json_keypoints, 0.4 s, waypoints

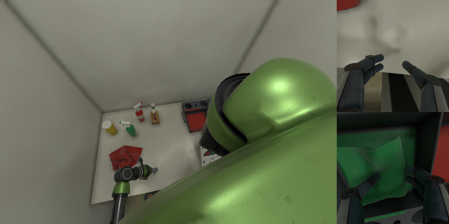R 258 -728 840, 7 12 -99, 48 87 14, 53, tips 0 -37 146, 12 33 147, -12 34 147. L 232 -7 891, -8 -13 -99, -32 -94 15, 40, tips 0 29 146, 12 -28 147, -12 -28 147. Base. Head -38 57. Camera 86 -45 1781, 42 -33 -84, -62 -78 0
{"right": {"points": [249.9, -742.7, 958.7, 240.5, -760.1, 834.8, 275.4, -696.4, 844.9], "thumb": [0.0, -37.0, 146.1], "index": [11.5, 33.3, 146.8], "middle": [-11.5, 33.7, 146.5]}, "left": {"points": [241.4, 8.7, 1009.7, 222.5, -35.1, 895.6, 241.7, 21.1, 886.6], "thumb": [0.0, 29.3, 145.7], "index": [11.5, -27.9, 146.9], "middle": [-11.5, -27.9, 146.6]}, "base": [0.0, 0.0, 0.000], "head": [-0.669, 1.001]}

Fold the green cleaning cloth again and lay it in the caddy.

{"right": {"points": [245.0, -750.6, 977.6, 235.8, -767.4, 853.8, 270.3, -704.7, 863.8], "thumb": [0.0, -36.1, 146.5], "index": [11.5, 32.9, 146.9], "middle": [-11.5, 33.4, 146.6]}, "left": {"points": [241.3, 8.5, 1009.8, 222.4, -35.4, 895.6, 241.6, 20.9, 886.7], "thumb": [0.0, 29.4, 145.7], "index": [11.5, -28.0, 146.9], "middle": [-11.5, -28.0, 146.5]}}
